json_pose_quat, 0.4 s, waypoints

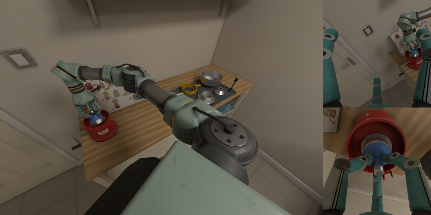R 622 -144 170, -6 3 -100, -92 39 6, 21, tips 0 -17 146, 16 10 146, -16 10 146. L 440 187 518, 80 -60 -9, -60 -80 3, 142, tips 0 82 147, 71 -41 147, -71 -41 147. Base. Head -52 45. Camera 76 -62 618, 43 -56 -71, -79 -62 0
{"right": {"position": [0.622, -0.144, 0.170], "rotation": [0.017, 0.554, -0.832, -0.027], "gripper": 0.021, "thumb": [0.000, -0.017, 0.146], "index": [0.016, 0.010, 0.146], "middle": [-0.016, 0.010, 0.146]}, "left": {"position": [0.440, 0.187, 0.518], "rotation": [0.223, 0.705, -0.221, 0.636], "gripper": 0.142, "thumb": [0.000, 0.082, 0.147], "index": [0.071, -0.041, 0.147], "middle": [-0.071, -0.041, 0.147]}, "base": [0.000, 0.000, 0.000], "head": [-0.906, 0.787]}

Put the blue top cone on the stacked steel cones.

{"right": {"position": [0.622, -0.144, 0.168], "rotation": [0.017, 0.554, -0.832, -0.026], "gripper": 0.029, "thumb": [0.000, -0.021, 0.146], "index": [0.021, 0.012, 0.146], "middle": [-0.021, 0.013, 0.146]}, "left": {"position": [0.441, 0.187, 0.518]}, "head": [-0.905, 0.787]}
